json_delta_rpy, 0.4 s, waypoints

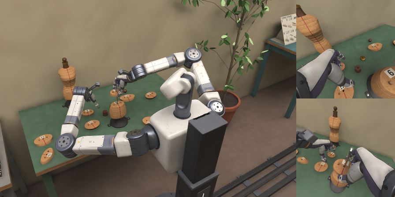R 540 111 1030, 5 43 -90, 100 -1 5, 37, tips 16 11 125, 15 81 125, 6 45 63, -10 43 56, -22 42 50. L 632 221 929, -2 -42 -91, -99 10 -2, 57, tips 15 2 124, 14 -95 126, 6 -44 74, -10 -40 66, -21 -39 60. Base. Camera -626 592 1889, 69 -42 -59, -51 -86 1

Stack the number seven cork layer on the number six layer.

{"right": {"position": {"x": 0.0, "y": 0.0, "z": -70.0}, "rotation": {"roll": -0.3, "pitch": -0.4, "yaw": 0.4}, "grip": 0.23, "thumb": {"thumb_x": 1.0, "thumb_y": 15.2, "thumb_z": -1.2}, "index": {"index_x": 1.2, "index_y": -14.4, "index_z": -1.7}, "middle": {"middle_x": 0.0, "middle_y": 0.0, "middle_z": -0.1}, "ring": {"ring_x": -0.1, "ring_y": 0.2, "ring_z": -0.4}, "little": {"little_x": 0.4, "little_y": 0.0, "little_z": 0.1}}, "left": {"position": {"x": -0.6, "y": 0.5, "z": -0.6}, "rotation": {"roll": 0.0, "pitch": -0.1, "yaw": 0.9}, "thumb": {"thumb_x": 0.1, "thumb_y": -0.2, "thumb_z": 0.0}, "index": {"index_x": 0.0, "index_y": -0.7, "index_z": -0.1}, "middle": {"middle_x": 0.0, "middle_y": 0.0, "middle_z": 0.1}, "ring": {"ring_x": 0.0, "ring_y": -0.1, "ring_z": 0.1}, "little": {"little_x": 0.3, "little_y": 0.1, "little_z": -0.1}}, "base": {"forward": 0.0, "left": -1.0, "turn_left": 0.0}}
